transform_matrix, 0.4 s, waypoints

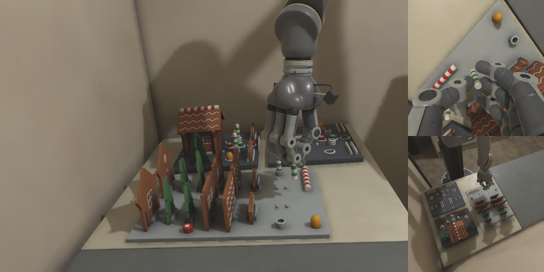R 536 29 115, 12 8 -99, 82 56 15, 7, tips 0 -15 176, 30 8 176, 0 16 179, -30 8 176. Base. Camera 650 856 446, 9 -95 -30, -99 -5 -13
matrix: -0.564 0.816 0.123 0.536 0.825 0.559 0.081 0.029 -0.002 0.147 -0.989 0.115; gripper: 0.007; thumb: 0.000 -0.015 0.176; index: 0.030 0.008 0.176; middle: 0.000 0.016 0.179; ring: -0.030 0.008 0.176
base: 0.000 0.000 0.000

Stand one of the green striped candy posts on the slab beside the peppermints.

matrix: -0.395 0.909 0.134 0.474 0.919 0.390 0.058 -0.111 0.000 0.146 -0.989 0.129; gripper: 0.000; thumb: 0.000 -0.009 0.173; middle: 0.000 0.007 0.176
base: 0.000 0.000 0.001
